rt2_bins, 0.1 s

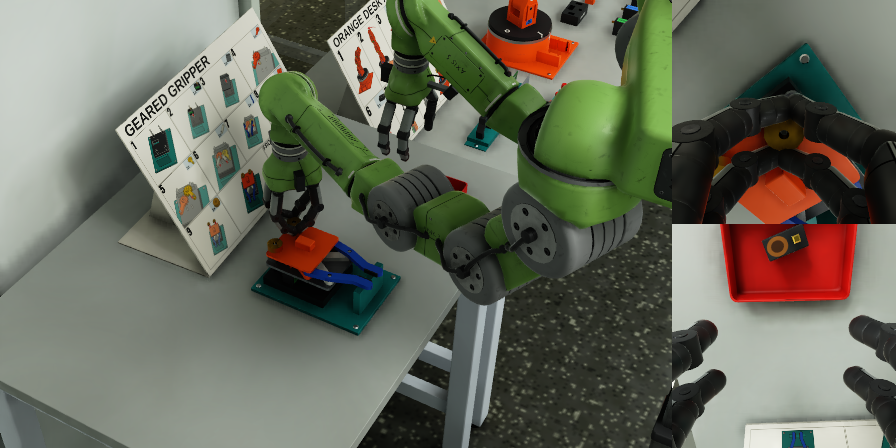R 502 -296 991, 0 0 -100, 0 100 0, 80, tips 18 -48 147, 18 48 147, -18 48 147, -18 -48 147. L 595 -57 938, 0 0 -100, -66 -75 0, 0, tips 19 7 146, 18 -2 143, -18 -7 147, -18 2 144. Base. Camera -109 1068 2130, 36 -65 -67, -88 -48 0

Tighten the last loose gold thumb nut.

0 128 128 128 128 128 128 93 128 128 128 128 128 128 128 128 128 128 128 128 129 128 128 128 128 127 237 128 129 129 128 126 129 128 126 129 128 131 129 128 128 128
